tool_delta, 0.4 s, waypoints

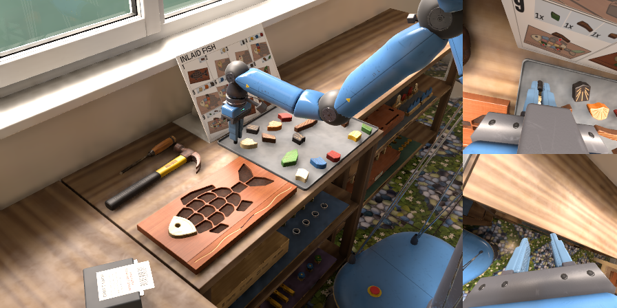R 666 676 1548, -19 88 44, 16 -42 89, 42. L 24 839 1251, 0 100 0, 63 0 78, 11. Base. Camera 876, 1 59 81, 100 -1 0

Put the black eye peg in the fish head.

R500500500 L497491473500500500489 B500500500
